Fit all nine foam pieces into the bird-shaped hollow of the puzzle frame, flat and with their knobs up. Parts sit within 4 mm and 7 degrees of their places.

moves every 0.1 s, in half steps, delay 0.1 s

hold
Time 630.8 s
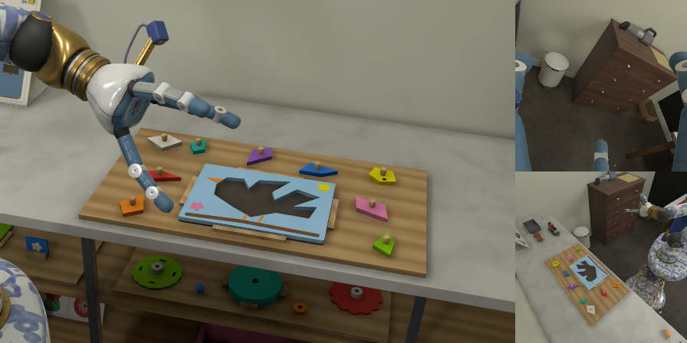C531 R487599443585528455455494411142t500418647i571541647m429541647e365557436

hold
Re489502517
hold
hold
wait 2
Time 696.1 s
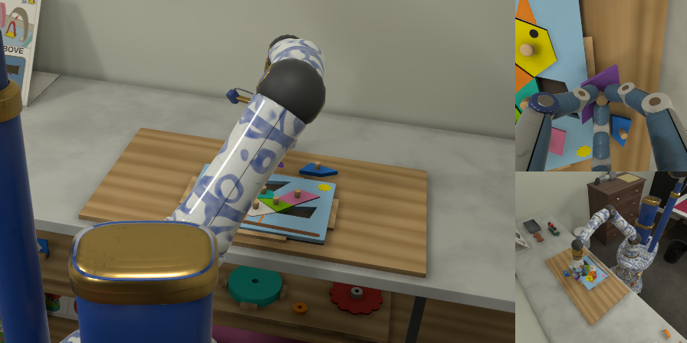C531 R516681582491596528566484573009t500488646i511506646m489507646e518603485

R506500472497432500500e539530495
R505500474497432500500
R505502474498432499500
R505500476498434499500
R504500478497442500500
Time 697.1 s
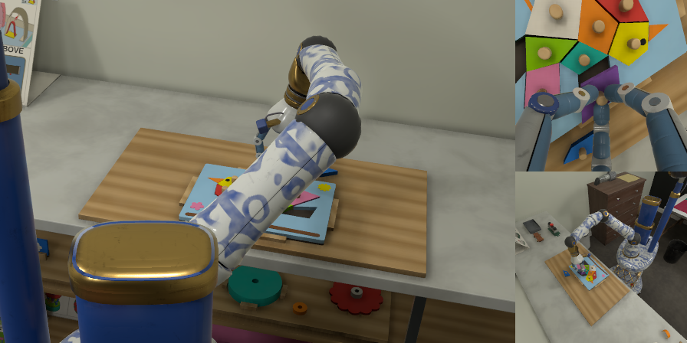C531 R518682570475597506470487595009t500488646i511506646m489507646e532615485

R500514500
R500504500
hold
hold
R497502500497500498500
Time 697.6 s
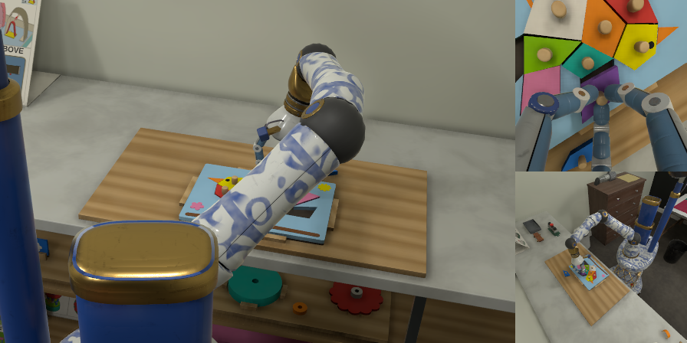C531 R518686569475597506469486594009t500488646i511506646m489507646e533616485

R497506500495500496500
R497512500
R500514500
R500512500
R500512500t500503499m502498499
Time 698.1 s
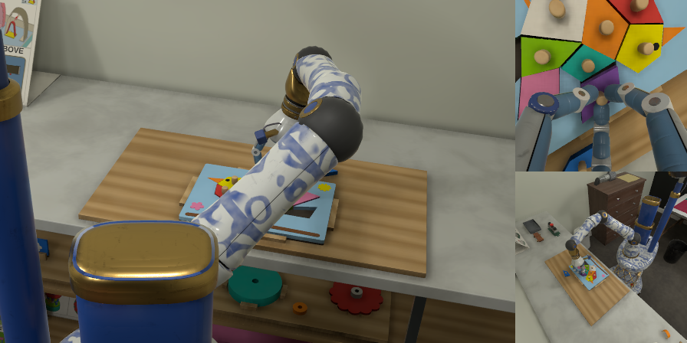C531 R518688569476597504469489594009t500488646i511506646m489507646e532617486

R500510500
R500510500
R500506500500498500500
hold
hold
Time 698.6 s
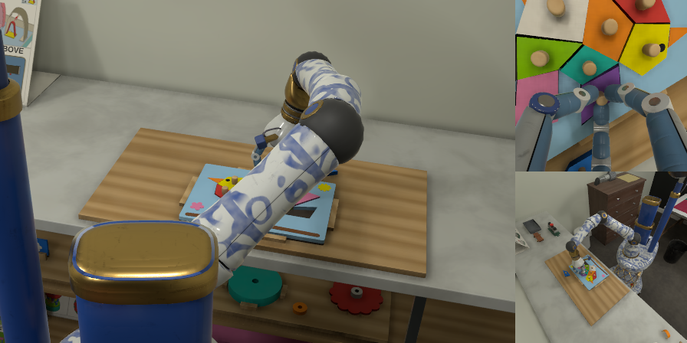C531 R518690569476597503468489594009t500488646i511506646m489507646e533618487

Rt500502499i498499499
R500498500t500501500i499500500m501499500
R500494500t500499500i501500500m499500500
R500488500t500498500i501501500m499501500
R498478499t500498500i502501500m498501500
R502468501503502500500t500497500i502501500m498502500
R515464509516506489500t500494500i505503500m495503500
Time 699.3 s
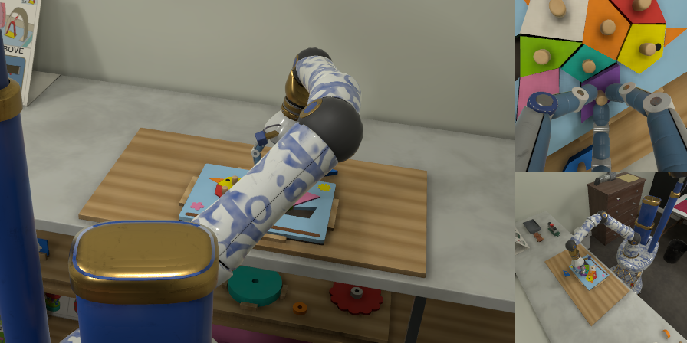C531 R518688569476597503468489594012t500486646i512507646m487508646e532617486

R534466521531510479500t500491500i508504500m492504500
R558478537539514472500t500492500i507504500
R577490554537518475500e500490480
R585498563516514499500
R581504559493508522500
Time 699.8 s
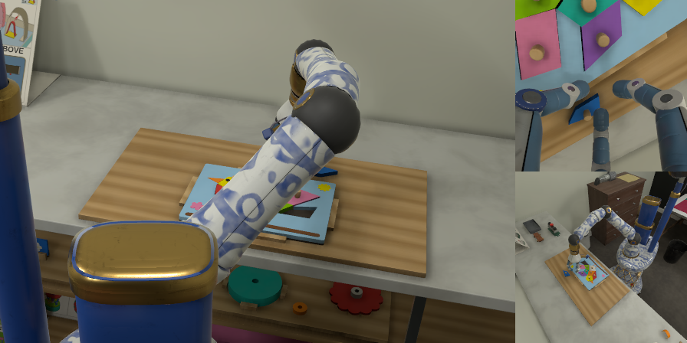C531 R530681578495595530474470592030t500477646i520512646m480512646e530610479

R563520546480504533500
R540532530480500533500
R518526516487500520500
hold
hold
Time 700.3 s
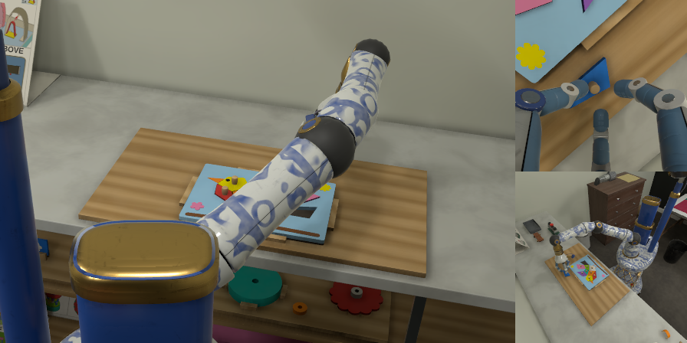C531 R544685588473594519484476596032t500476646i521512646m479512646e533633500

hold
R502514501501500498500t500502500i498499500m502499500
R503524500t500508500i493496500m507496500
R501528498t500511500i490494500m510495500
R500526500t500506500i495497500m505497500
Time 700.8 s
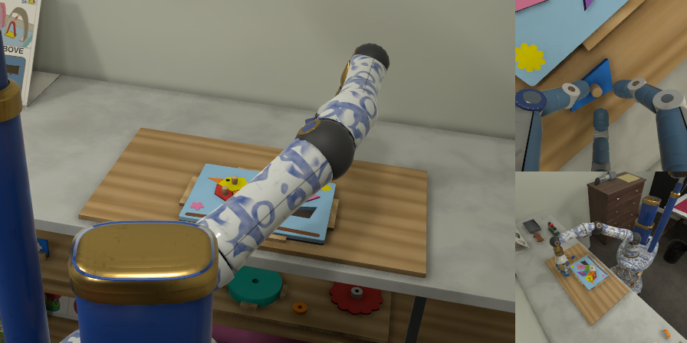C531 R544688588474595519484476596027t500479646i519511647m481511646e533634500

R500516500t500503499i495497498m505497498
Rt500501500i498499500m501499500
Rt500499501i499499500
Rt500501500i497498499m503499499
hold
Rt500502499i496497498m503498498
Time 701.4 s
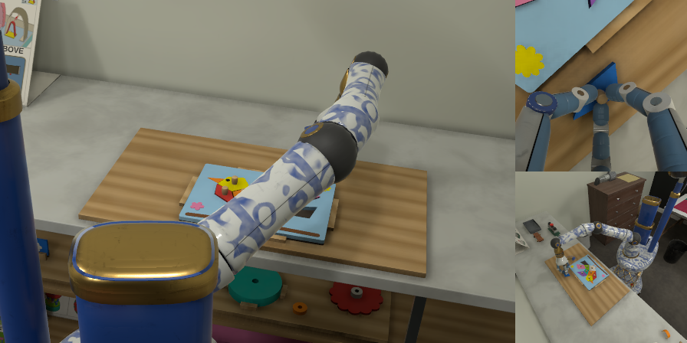C531 R544691588474595519484476596011t500487646i512507646m488507646e534634500

R500500500500498500500t500501500
R500488500
R500474500500500500500i497498499
R496464495500510500500t500502499i497499499
R496462489500522500500
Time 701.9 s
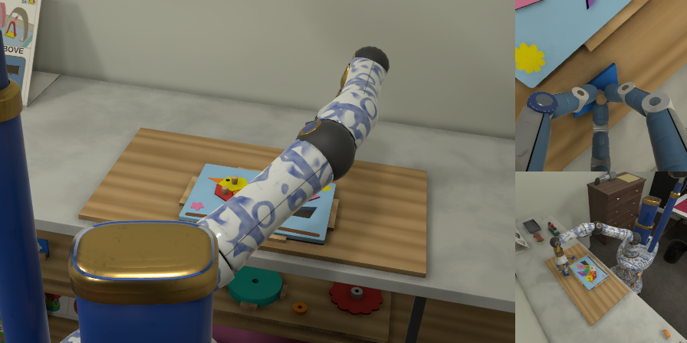C531 R544688588474595519484476596009t500487646i511506646m488506645e533634500

R496464479500536500500e509452452
R491472473498550499500e508442438
R488484466498560499500
R487494465500566500500m503500499
R487500465500568500500
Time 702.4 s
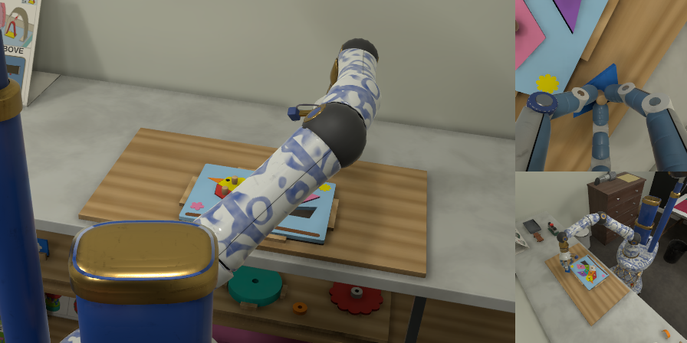C531 R542681582485595528527477594009t500487646i511506646m488506645e534620487

R487500465497568500500
R487498465497568500500
R488498466497570500500m502499499
R488498466497570500500e445454486
R487498467497568500500
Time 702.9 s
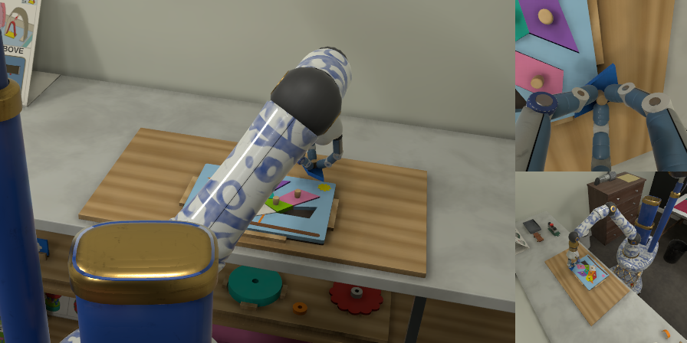C531 R539681572504595530578478558009t500488646i511506646m488507645e522602477

R487500467497568500500
R487500467497568500500
R489498469497570500500
R489498469497570500500
R489500469497568500500e468488506
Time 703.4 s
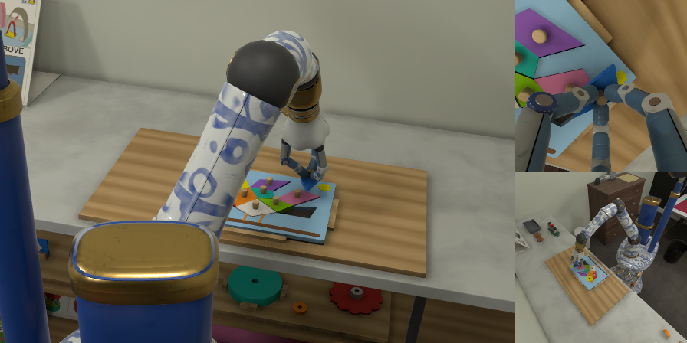C531 R536681563520596521598480499009t500488646i511506646m488506645e507593476

R489500469497568500500e475492506
R489498469499570502500e478496509
R488500470499570502500e481498508
R490500470497568500500e487500510
R490500470497566500500
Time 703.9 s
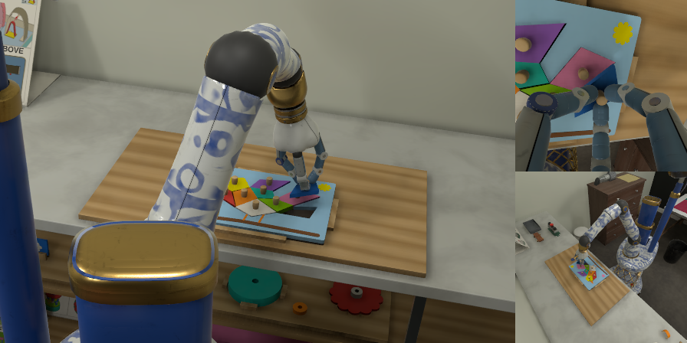C531 R533681554527596504577481439009t500488646i511506646m488506645e499590478

R492500474500558500500
R494500478500548500500
R495504484499534502500
R497510490500522500500
R500518497
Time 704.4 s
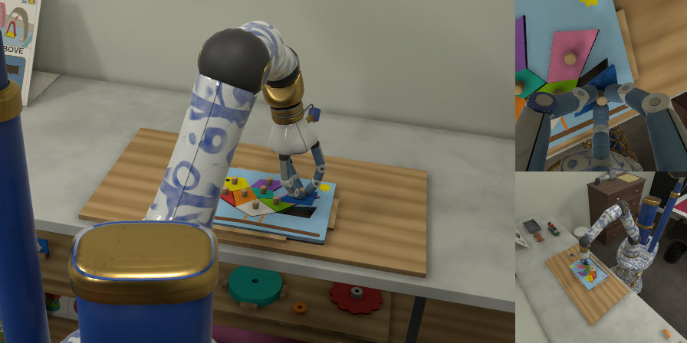C531 R532682548525597493544482412009t500488646i511506646m488506645e497590480

R500522500
R500516500499500502500
hold
hold
hold
R498502499504500501500
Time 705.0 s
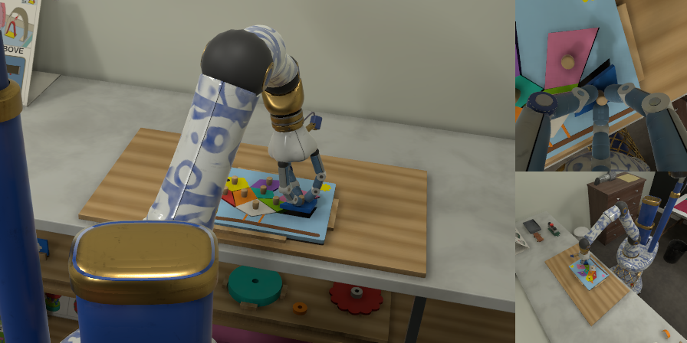C531 R532686547524597492541482411009t500488646i511506646m488506645e498591482

R497506500509498502500
R498510499
R498512499
R500512500
R500510500m502499500
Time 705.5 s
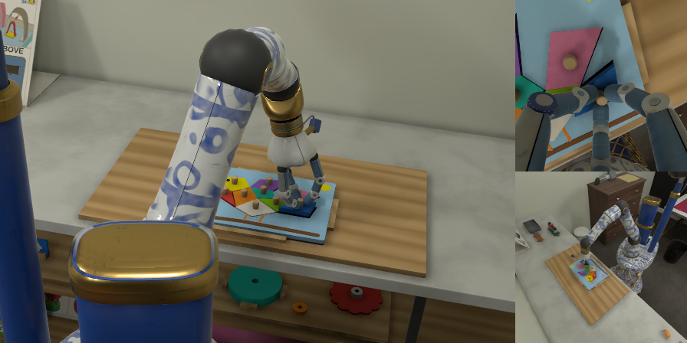C531 R531688547524597496542486410009t500488646i511506646m488506645e498591480

R500510500
R500510500
Ri498499499
R500502500m502499499
hold
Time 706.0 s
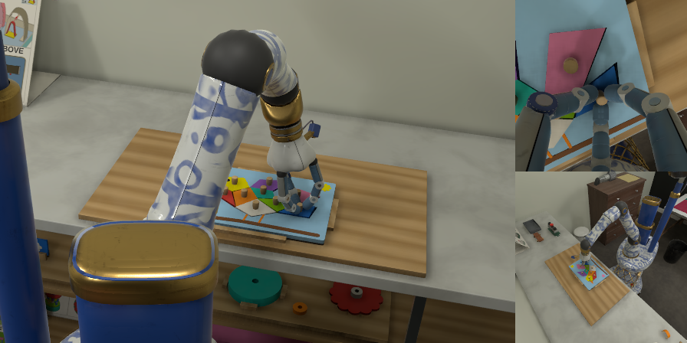C531 R531690548524597496542486410009t500488645i511506646m488506646e498591481

hold
Rt500501500i499499500m501499500
R500498500t500499500i499500500m500500501
R500494500i501501500m499501500
R501490498t500498500i501501500m498501500
R501478498t500498500i502501500
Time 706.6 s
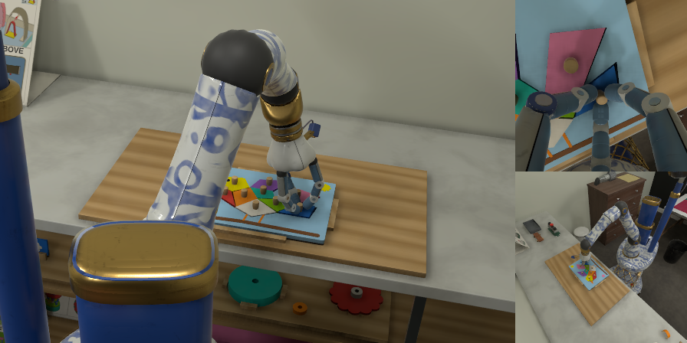C531 R531690548524597496542486410011t500487646i512507647m488507647e498591481

R500466500t500497500i503502500m497502500
R500454500506500499500t500491500i508505500m492505500
R501442498514500498500t500485501i513507500m488507500
R501422496521498499500t500482501i516509500m485509500
R501408498526496499500t500485500i514508500m487508500
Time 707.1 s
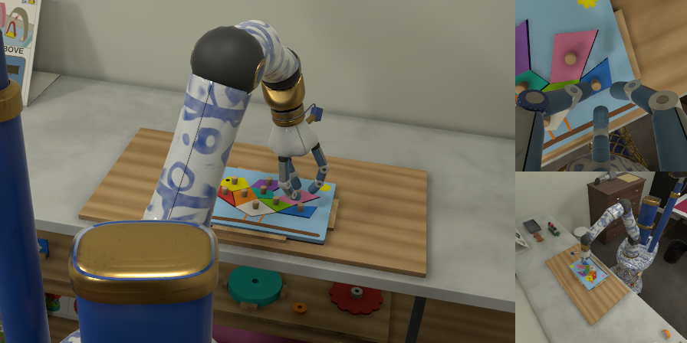C531 R531679547524597501542490410028t500477646i519511646m481511646e494588475

R501422498521498499500t500491500
R501450498514498498500m495503500
R500476500507498500500
hold
hold
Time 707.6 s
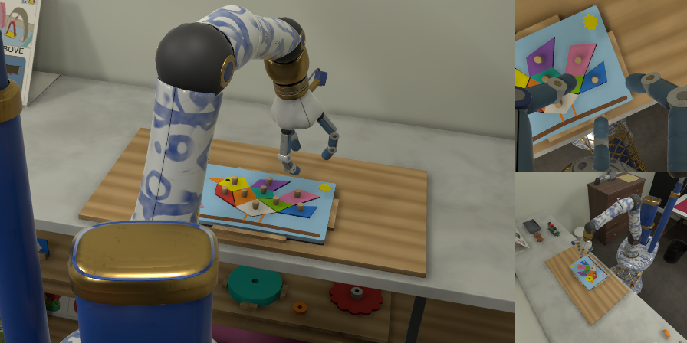C531 R531662547525595517544505410058t500463646i532519646m468519646e485583464

hold
hold
hold
hold
hold
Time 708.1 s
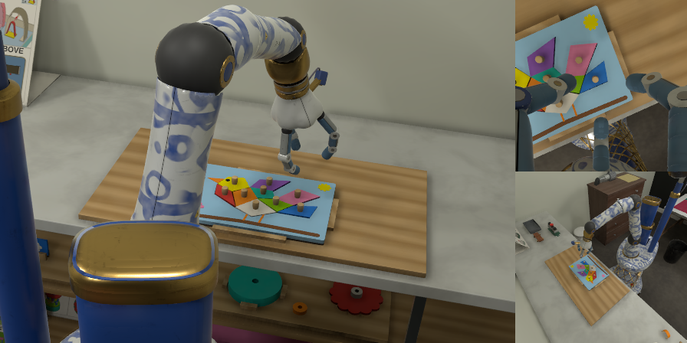C531 R531662547525595517544505410059t500463647i533519646m467519646e485583464

hold
hold
hold
hold
hold
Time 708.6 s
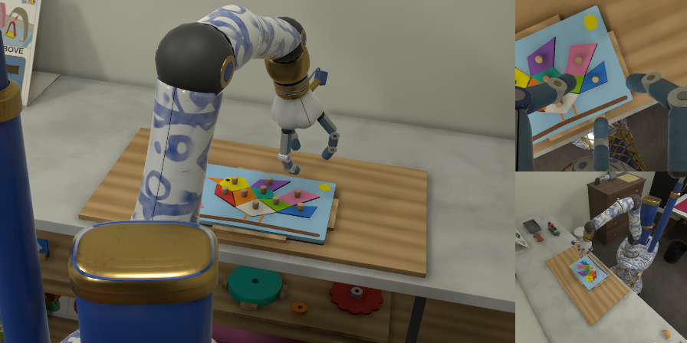C531 R531662547525595517544505410059t500463647i533519646m467519646e485583464

done
